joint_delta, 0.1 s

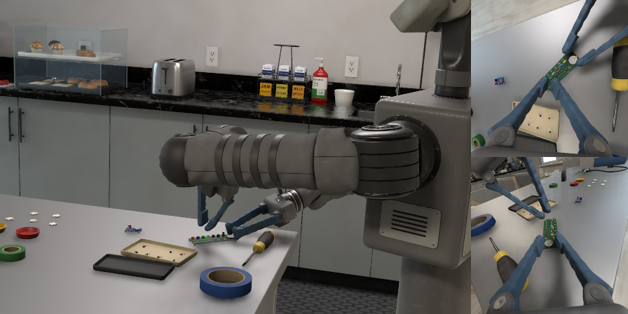R joints 51 57 -78 95 -35 23 -98, 584 -142 25, 44 83 -33, 88 -47 0, 24. L joints 82 14 -93 87 87 -79 12, 616 -62 56, 37 -21 -90, -93 -8 -36, 6. Camera -397 1285 615, 56 -80 -22, -81 -58 5

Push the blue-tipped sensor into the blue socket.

R498497496495498499500500 L517514499456583479746502
